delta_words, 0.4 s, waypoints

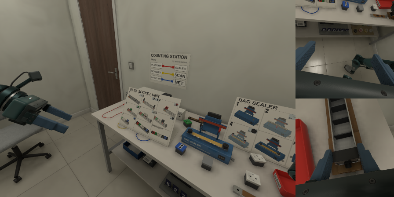R 612 506 143, 57 68 -47, -64 0 -77, 48. L -262 222 311, 72 66 22, 48 -24 -84, 110. Base. Camera 564, 0 41 91, 100 0 0

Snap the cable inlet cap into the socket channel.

R left 1 down 10 away 1 tipaway 0 close 6 L right 1 B500500500
